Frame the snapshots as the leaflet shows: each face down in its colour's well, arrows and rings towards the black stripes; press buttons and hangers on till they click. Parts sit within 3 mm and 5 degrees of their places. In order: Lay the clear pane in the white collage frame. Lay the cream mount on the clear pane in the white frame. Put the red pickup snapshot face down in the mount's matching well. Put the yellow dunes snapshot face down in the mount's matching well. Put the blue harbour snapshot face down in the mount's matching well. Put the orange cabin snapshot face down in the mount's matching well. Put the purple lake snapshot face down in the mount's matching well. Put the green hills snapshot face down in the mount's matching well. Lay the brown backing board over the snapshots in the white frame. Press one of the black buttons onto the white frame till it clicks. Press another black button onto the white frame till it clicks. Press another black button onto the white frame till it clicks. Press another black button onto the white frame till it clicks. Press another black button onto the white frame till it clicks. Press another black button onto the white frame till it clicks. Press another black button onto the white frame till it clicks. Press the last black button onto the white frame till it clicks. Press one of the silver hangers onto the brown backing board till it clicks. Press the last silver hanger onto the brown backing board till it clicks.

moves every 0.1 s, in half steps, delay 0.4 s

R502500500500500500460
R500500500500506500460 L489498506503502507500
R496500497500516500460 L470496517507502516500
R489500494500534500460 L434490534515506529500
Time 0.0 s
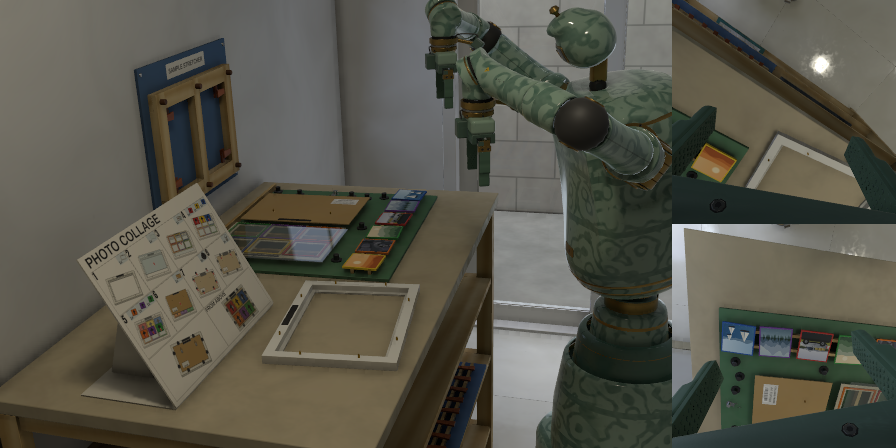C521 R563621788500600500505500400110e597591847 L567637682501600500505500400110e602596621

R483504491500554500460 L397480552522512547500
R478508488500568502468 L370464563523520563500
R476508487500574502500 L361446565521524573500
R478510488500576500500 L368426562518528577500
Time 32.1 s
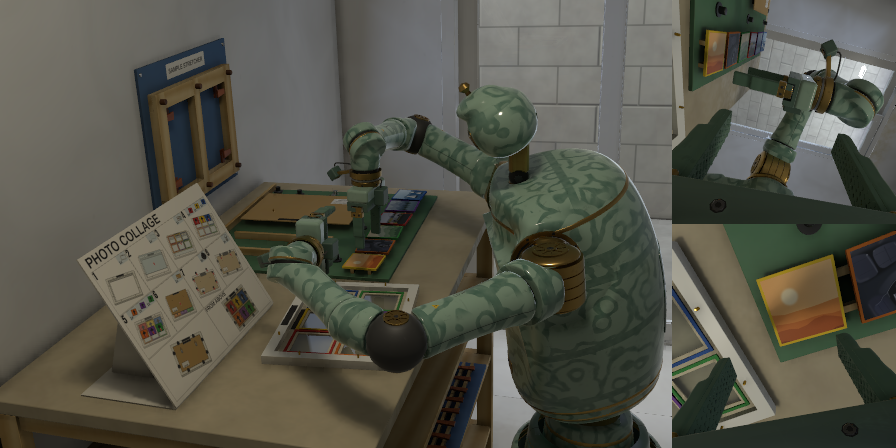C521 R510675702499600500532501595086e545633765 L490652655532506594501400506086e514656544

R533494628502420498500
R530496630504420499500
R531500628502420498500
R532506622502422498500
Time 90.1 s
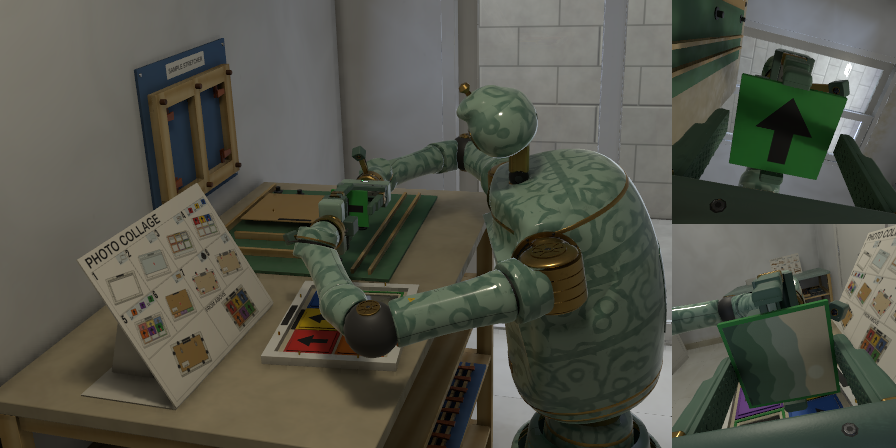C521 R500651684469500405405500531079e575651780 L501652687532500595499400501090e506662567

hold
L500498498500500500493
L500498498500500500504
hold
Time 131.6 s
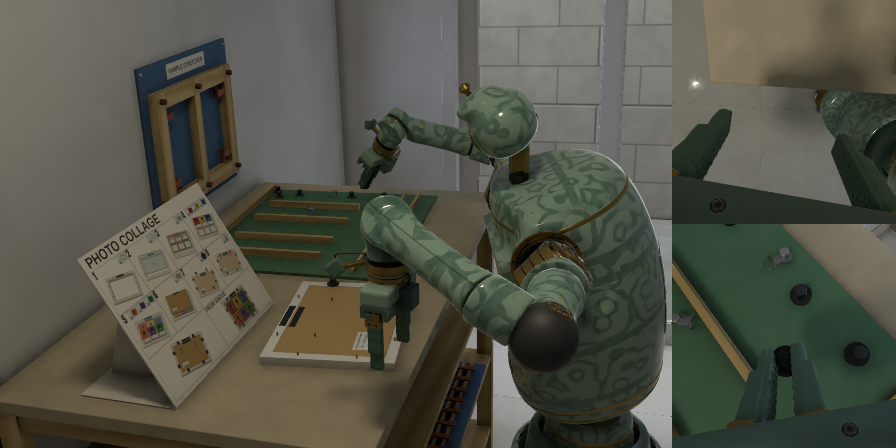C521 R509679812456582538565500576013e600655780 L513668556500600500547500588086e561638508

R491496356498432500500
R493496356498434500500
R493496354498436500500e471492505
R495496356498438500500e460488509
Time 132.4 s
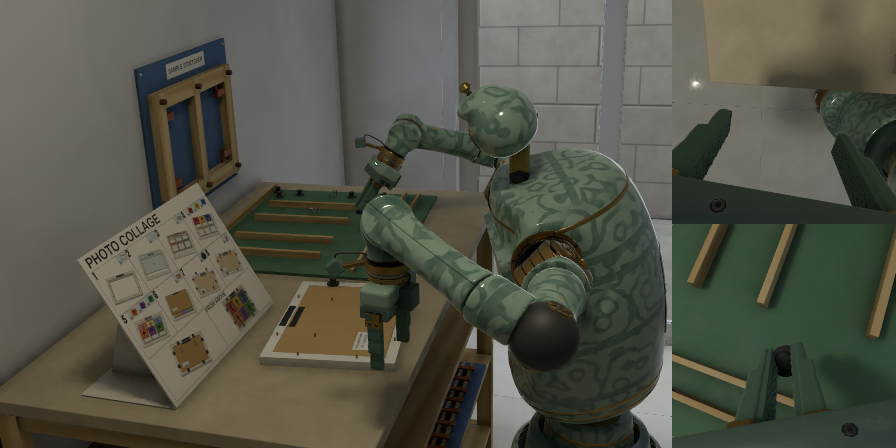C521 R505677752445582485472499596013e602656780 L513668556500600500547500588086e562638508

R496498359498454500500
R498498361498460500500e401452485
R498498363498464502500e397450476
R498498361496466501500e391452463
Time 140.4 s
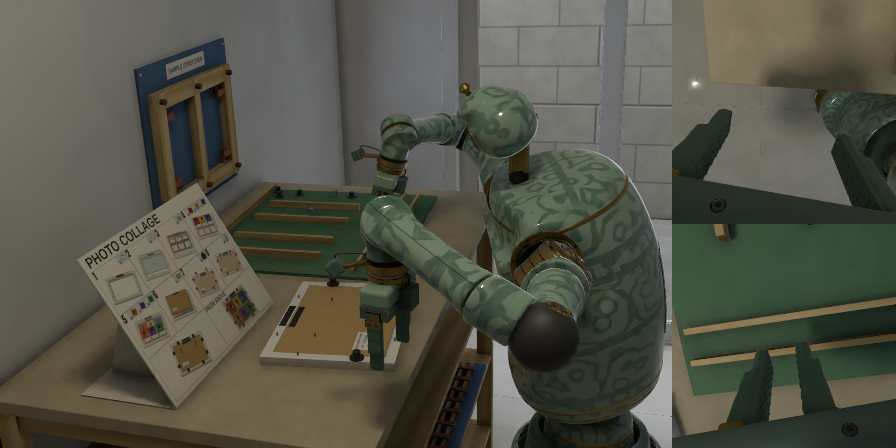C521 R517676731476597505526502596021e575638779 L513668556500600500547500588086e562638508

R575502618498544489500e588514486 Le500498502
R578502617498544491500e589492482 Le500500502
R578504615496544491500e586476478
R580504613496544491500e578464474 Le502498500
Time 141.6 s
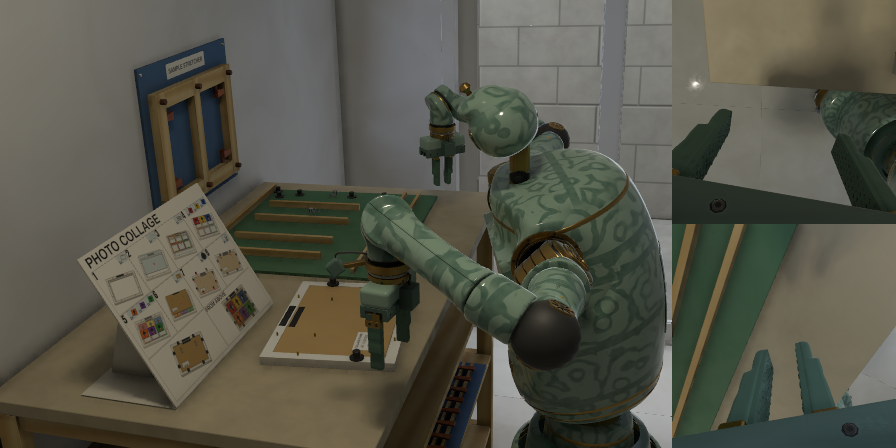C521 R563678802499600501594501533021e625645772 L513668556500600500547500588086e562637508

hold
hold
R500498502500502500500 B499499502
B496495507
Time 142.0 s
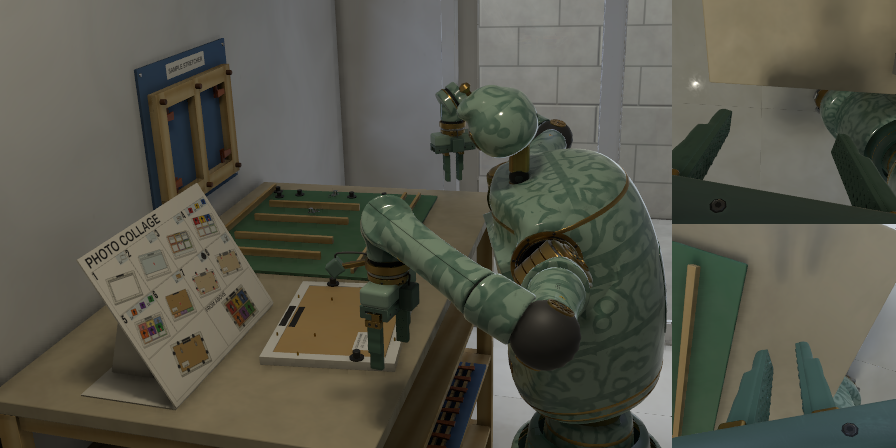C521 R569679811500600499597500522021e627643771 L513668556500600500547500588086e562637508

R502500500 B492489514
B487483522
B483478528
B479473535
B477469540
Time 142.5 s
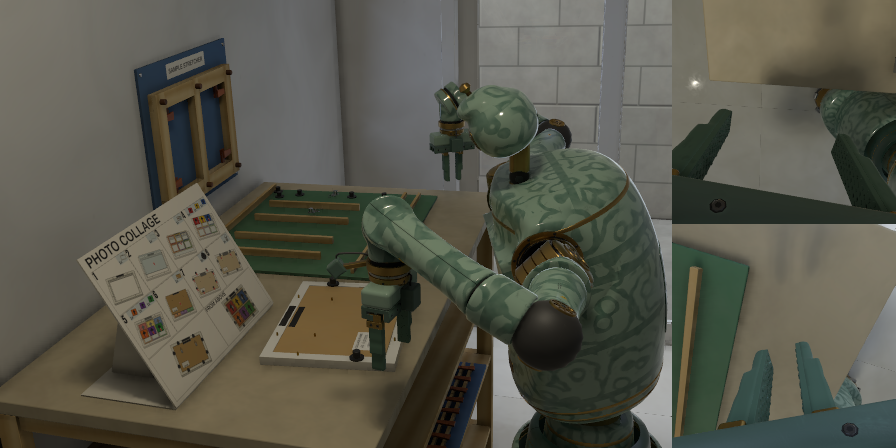C521 R568679811500600500597500523021e626643772 L514668555500600500546500589086e564637508

B474465545
B472462548
B471460550
B470459551
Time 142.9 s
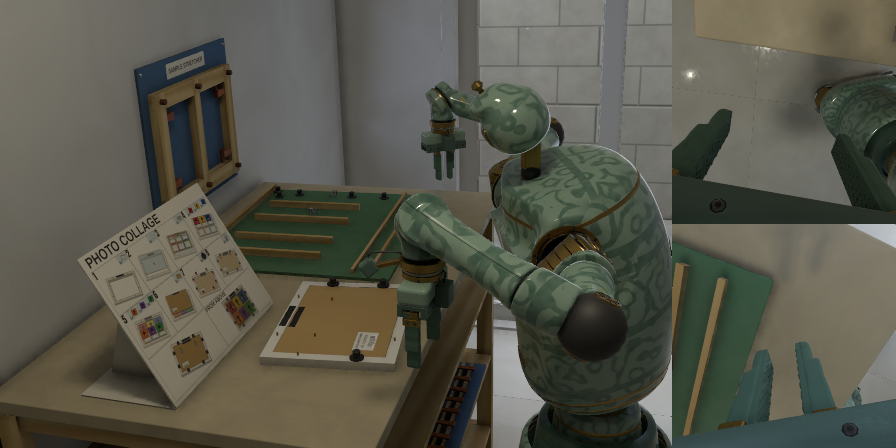C521 R562679815500600500595500530021e623643781 L529668556500600500539500592086e582637513

B470459552
B471460551
B472461549
B474464545
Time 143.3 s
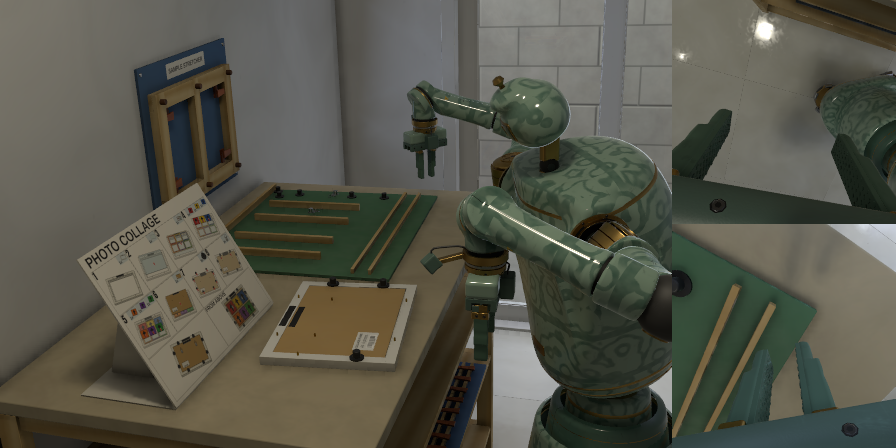C521 R551679822500600500590500543021e615643796 L554668560500600500526500597086e612637525

B476468541
B479472536
B482476531
B486482524
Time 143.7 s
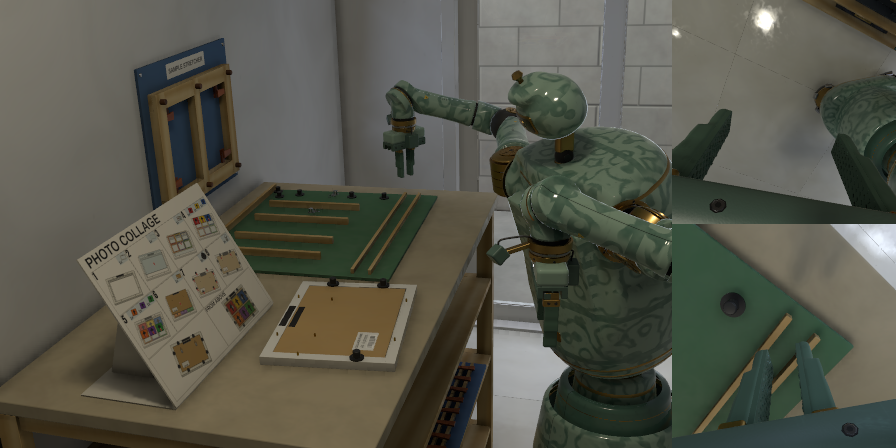C521 R537679826500600500582500557021e605643810 L580668569500600500511500599086e643637542

B490488516
B495493508
hold
hold
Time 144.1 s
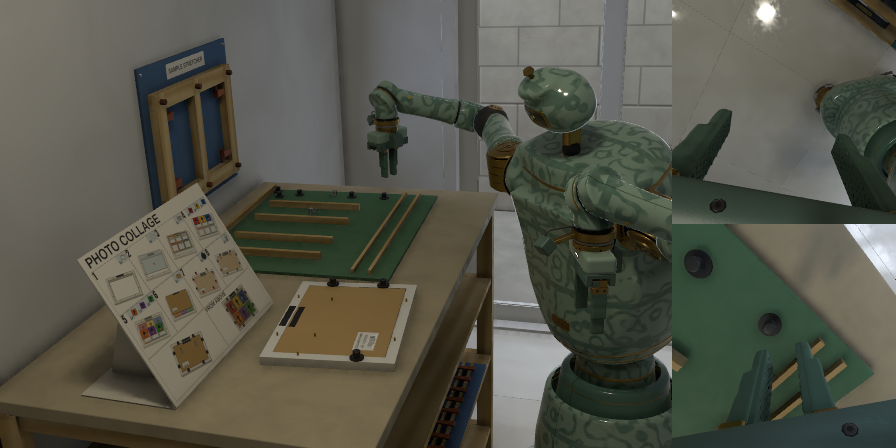C521 R526679828500600500576500565021e596643820 L598668577500600500500500600086e663637558

hold
hold
hold
hold
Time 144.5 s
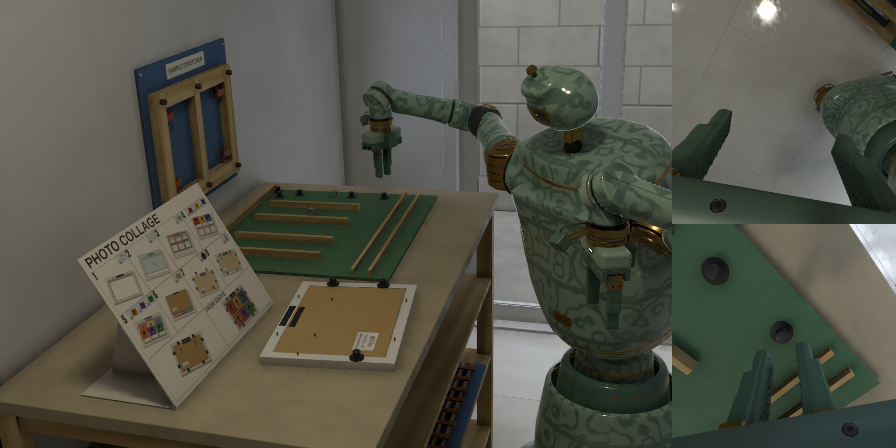C521 R523679829500600500574500568021e593643823 L602668580500600500496500600086e669637563

hold
R500516498
R501532496
R501540496
R503542496
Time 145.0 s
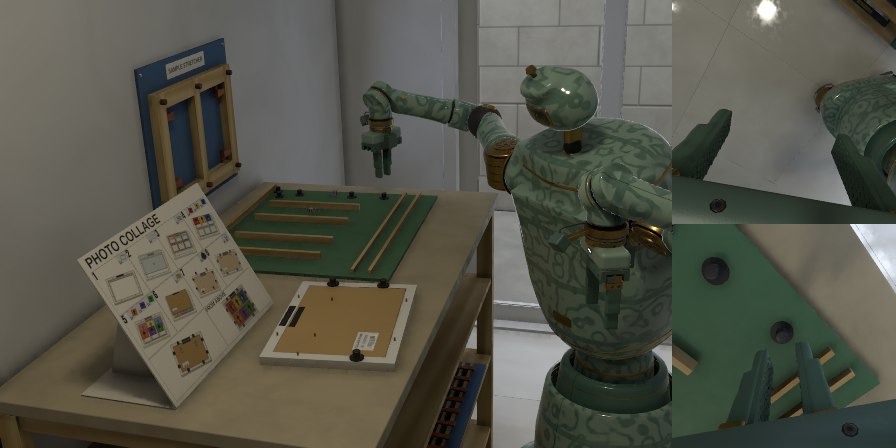C521 R523679829500600500574500568021e593643823 L602668580500600500497500600086e669637562

R503542496
R501538496
R500530498
R500522500e502518500
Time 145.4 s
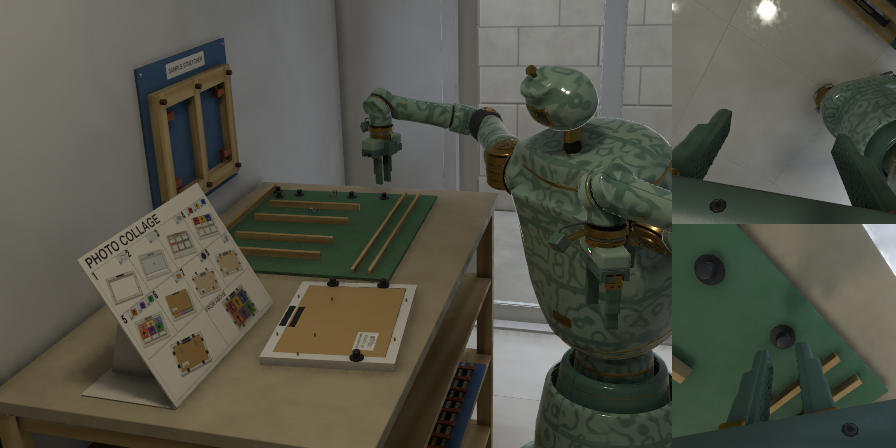C521 R523685828500600500574500568021e594646823 L602668580500600500497500600086e669637562

R500510500
hold
hold
R502500500500500500479
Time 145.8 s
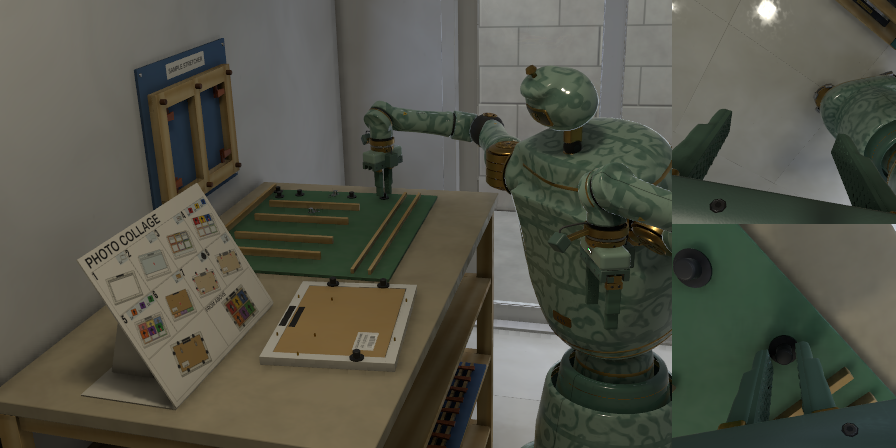C521 R523693827500600500574500568021e595649823 L602668580500600500497500600086e669637562

hold
hold
R500500500
hold
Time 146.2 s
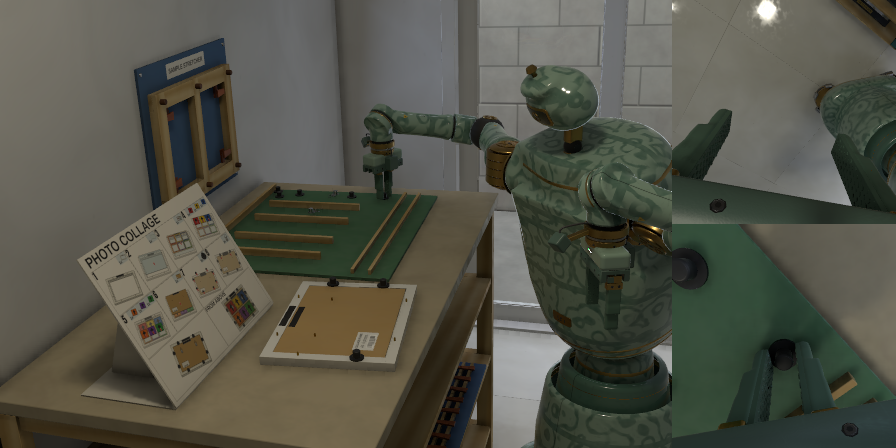C521 R523694827500600500574500568021e595651823 L602668580500600500497500600086e669637562

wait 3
R500498500
R500480500
R501460494500498500500
R501442464500490500500
R501436429500478500500
R502452394500468500500e486488499
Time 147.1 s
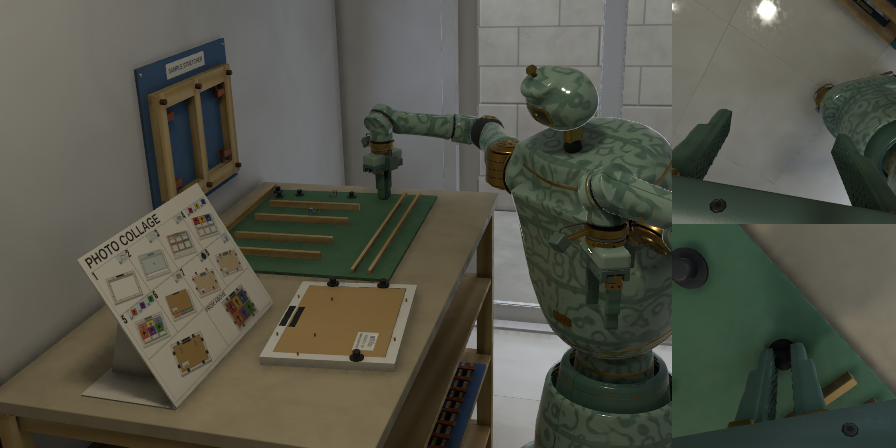C521 R523694827500600500574500568013e595651823 L602668580500600500497500600086e669637562

R502472372498464500500e474502499
R501486364498462500500e462508499
R502492362498460500500e446508496
R502494360498458500500e430508493
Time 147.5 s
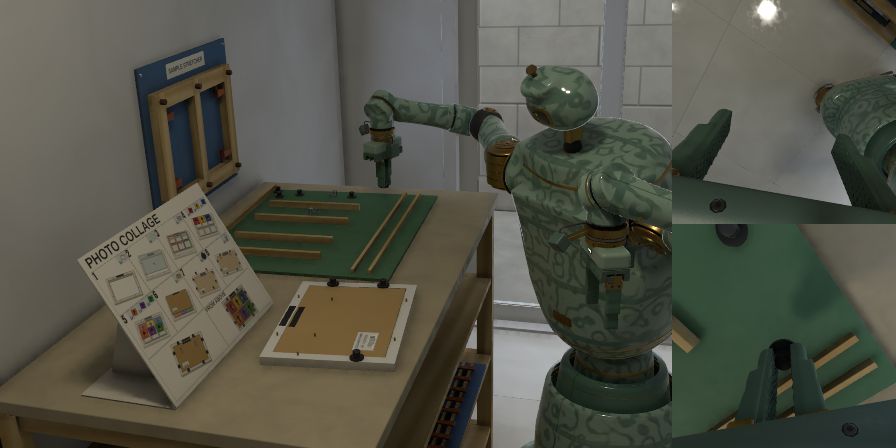C521 R524682817500600501566500575013e594646823 L602668580500600500497500600086e669637562

R502494360498458500500e415506486
R504494360496458499500e401504475
R505496358496458499500e389506465
R503496358498460500500
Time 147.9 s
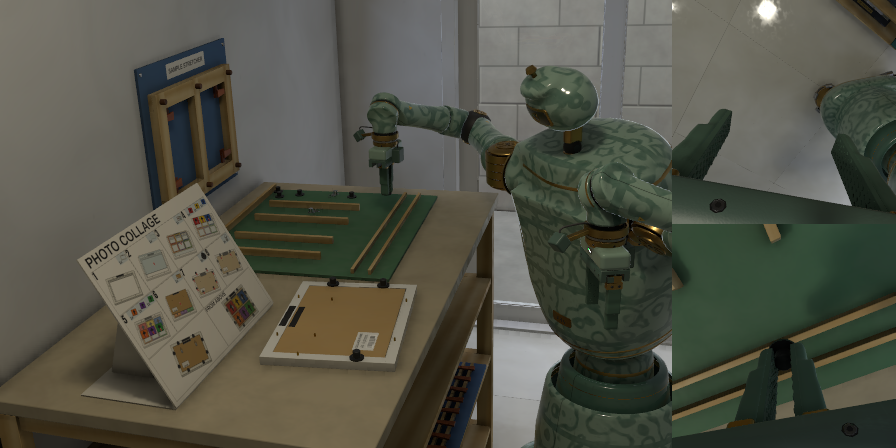C521 R524679788500600501542499591013e586646823 L602668580500600500497500600086e669637562

R502496360498460500500
R502496360498460500500
R505498358498458500500
R505498358498458500500e389494385
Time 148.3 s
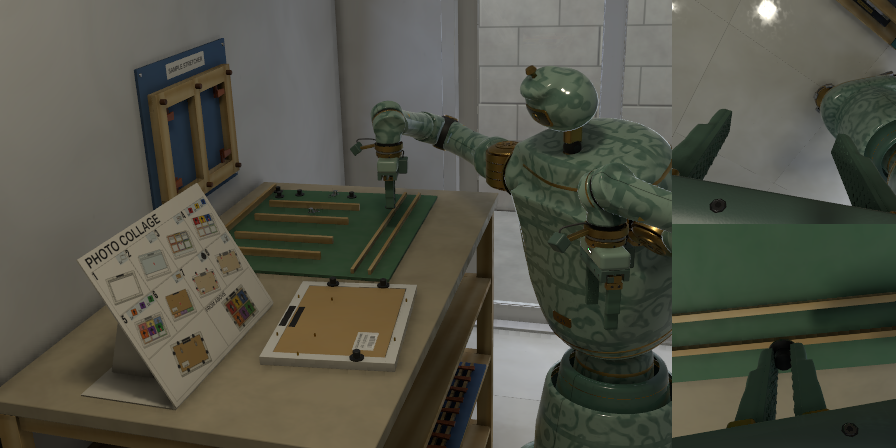C521 R525678759500600501512499599013e566648818 L602668580500600500497500600086e668637562

R502498360498460500500
R502498360498460500500
R503500358496460499500
R505502358496458501500
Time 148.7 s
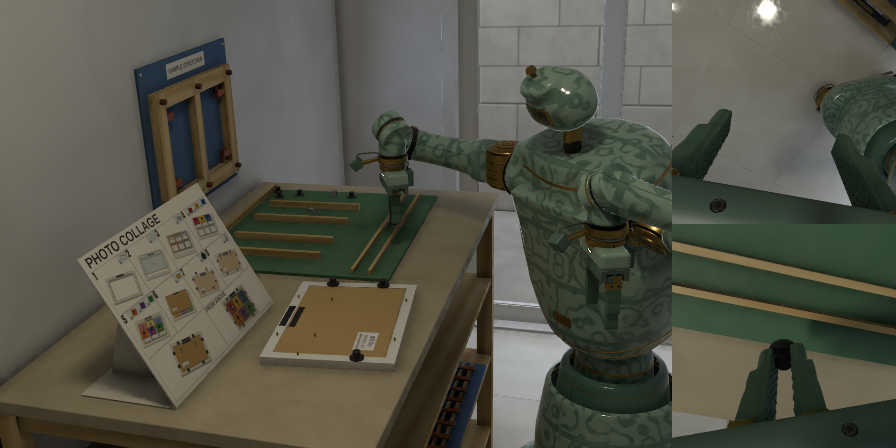C521 R526678730500600501482499598013e538648800 L602668580500600500497500600086e668637562

R504502360498458502500
R504504360498460502500
R502508360498460502500
R501514366498460502500
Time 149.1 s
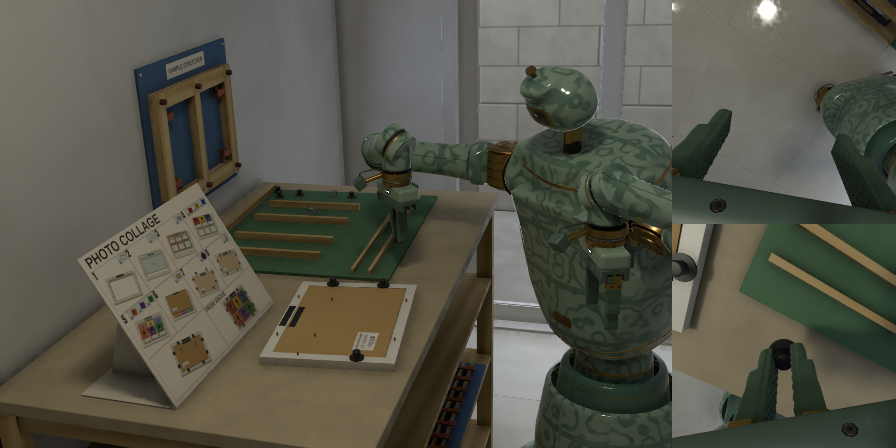C521 R527678700501600501454500589013e521646772 L602668580500600500497500600086e668637562

R502522382498466502500
R502532425498478502500
R500538469
R499526496498498502500
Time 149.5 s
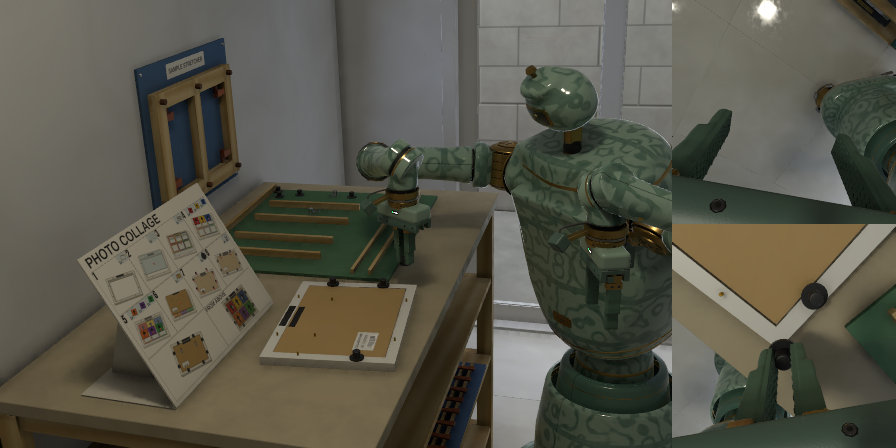C521 R528679671501600501430500571013e516643743 L602668580500600500497500600086e668637562

R500510500
hold
hold
R494506497
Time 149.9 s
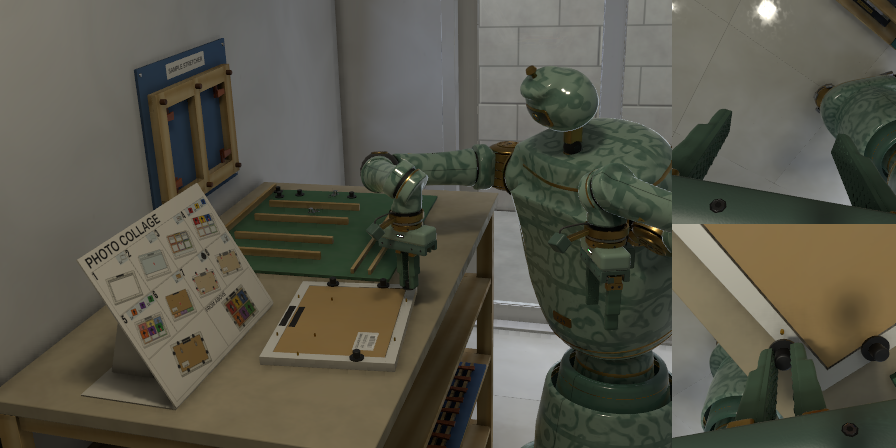C521 R528686658501600500421500562013e518645728 L602668580500600500497500600086e668637562

R491514492
R494518491e501518492
R497516495
R498512500
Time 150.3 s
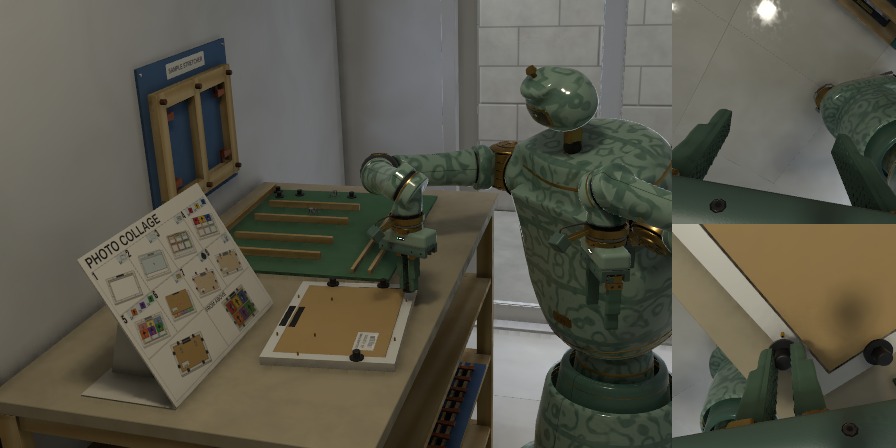C521 R528686658500600500421500561013e518646728 L602668580500600500497500600086e669637562

R500510500
R500506500
hold
hold
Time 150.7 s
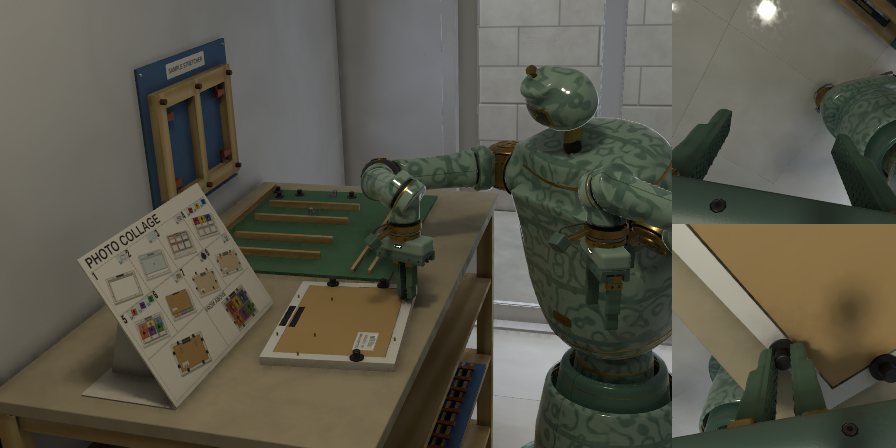C521 R527690656500600500421500561013e518648727 L602668580500600500497500600086e669637562

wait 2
R502506500
R502514500
R502518502
R502524502
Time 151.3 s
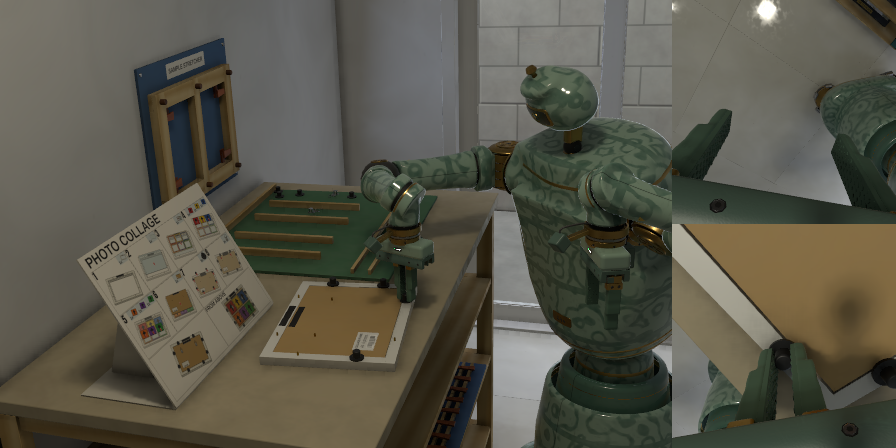C521 R527691656500600500421500561013e518649727 L602668580500600500497500600086e669637562

R502524502
hold
hold
R502516502
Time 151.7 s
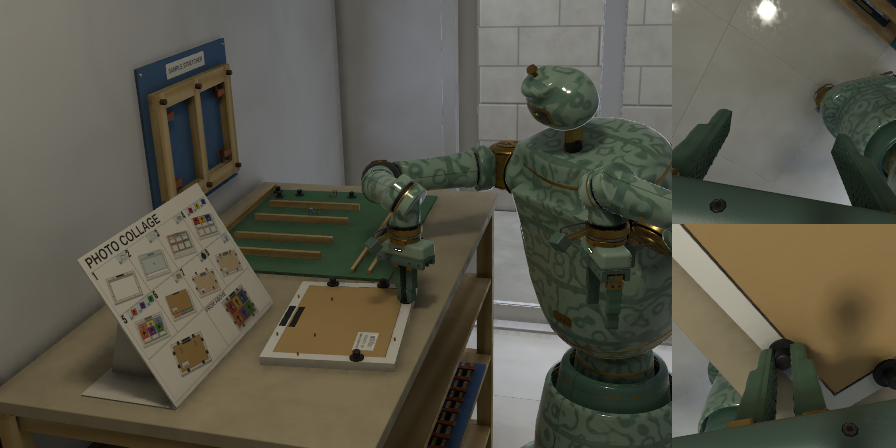C521 R527692656500600499421500561013e518650727 L602668580500600500497500600086e669637563

R502508500
R502502500
R502496500
hold
hold
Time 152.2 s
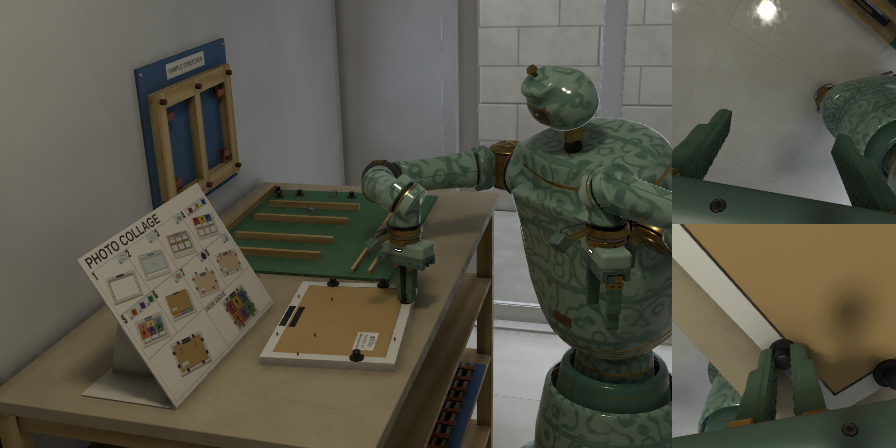C521 R527692656500600499421500561013e518650727 L602668580500600500497500600086e669637562

R500496502500500500510
R500496502500500500508
hold
R502498500
hold
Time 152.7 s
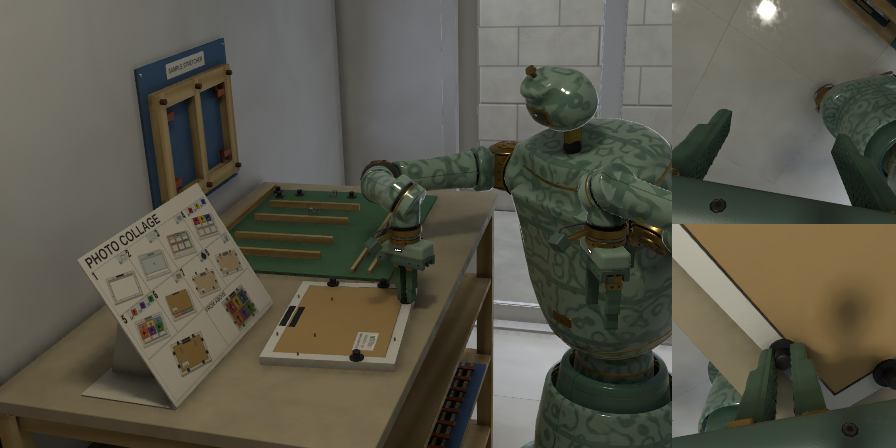C521 R527692656500600500421500561013e518650727 L602668580500600500497500600086e669637562

hold
R502496500
R500482500
R499464506500502500500
R496448534498510502500
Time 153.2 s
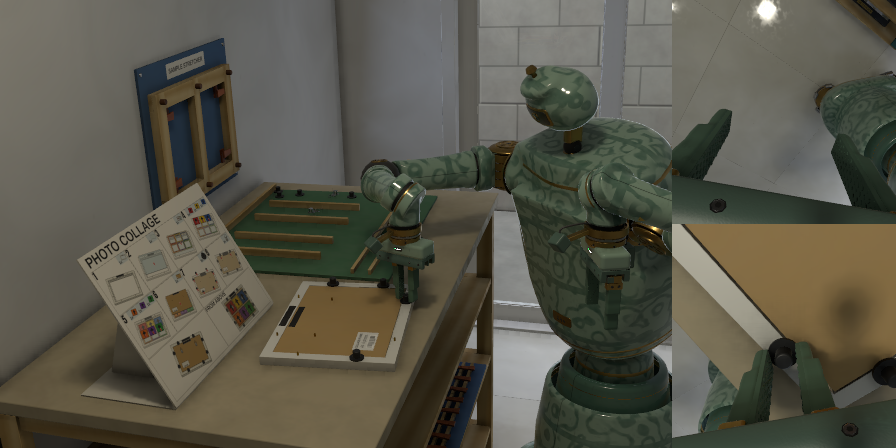C521 R527691656500600500421500561021e518649727 L602668580500600500497500600086e669637562

R493440570497520504500
R487454601495528505500
R483472621495534505500e494506617
R483486631495538507500e504514629
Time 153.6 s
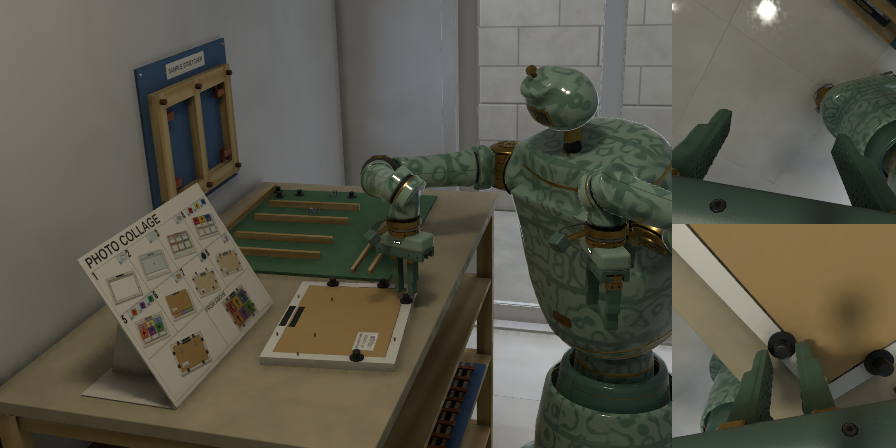C521 R526686657500600500422500562021e518647727 L602668579500600500497500600086e669637562

R483490633497538507500
R483490633497538507500
R483492633497538507500
R483494633499538508500
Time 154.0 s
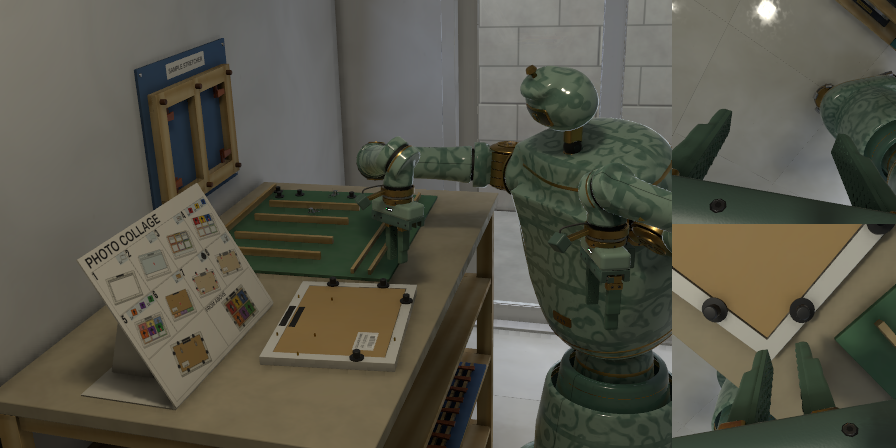C521 R523678679495600496437500578021e516644746 L602668580500600500497500600086e669637562

R482494635499538508500
R482494635499538508500
R482496637500538508500
R482496637502538509500
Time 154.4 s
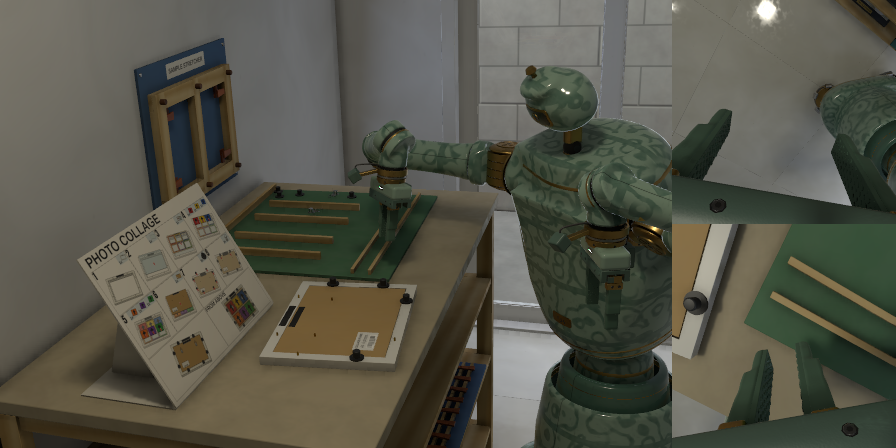C521 R519676707488599494461501592021e522646775 L602668580500600500497500600086e669637562

R482496637502538511500
R484496637502538511500
R484496637502538509500
R482496637504538509500
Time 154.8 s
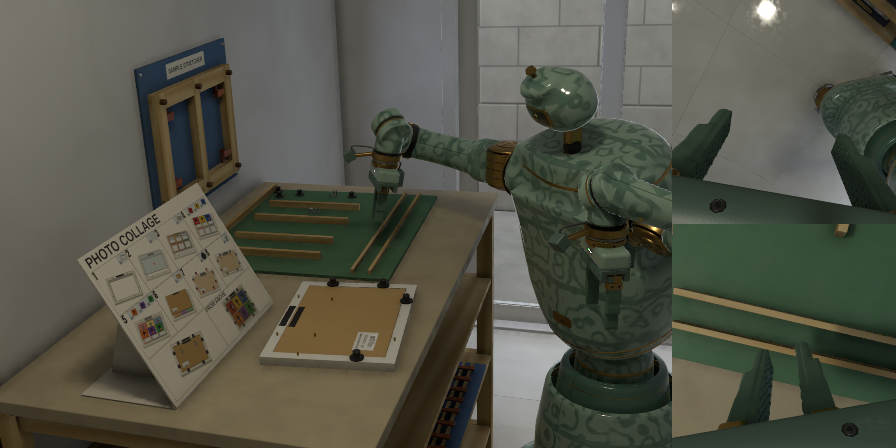C521 R515675735481598497488501599021e539647800 L602668580500600500497500600086e669637562

R482498637504540509500
R484498637504540509500e581504526
R486498640506538509500e568504517
R484500639506538509500e561504514
